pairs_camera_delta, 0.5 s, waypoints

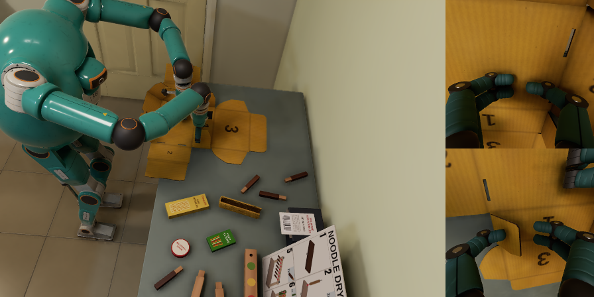R -90 -63 1419, -6 52 85, 8 -85 52, 40, tips 0 -29 130, 12 28 131, -12 28 131. L -165 -143 1523, -9 63 77, 5 -77 63, 16, tips 0 17 126, 12 -16 127, -12 -16 127. Base. Camera 1956, 10 -62 -77

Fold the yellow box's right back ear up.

R: position x=+1 y=-1 z=-1 rotation rx=+0.1 ry=+0.1 rz=+0.0 grip=-1 thumb thumb_x=+0 thumb_y=+1 thumb_z=+0 index index_x=+0 index_y=+1 index_z=+0 middle middle_x=+0 middle_y=+0 middle_z=+1 | L: position x=-2 y=+4 z=+6 rotation rx=+0.1 ry=-0.2 rz=+0.3 grip=+7 thumb thumb_x=+0 thumb_y=+4 thumb_z=+4 index index_x=+0 index_y=-4 index_z=+3 middle middle_x=+0 middle_y=-3 middle_z=+3 | base forward=+0 left=+0 turn_left=+0.0
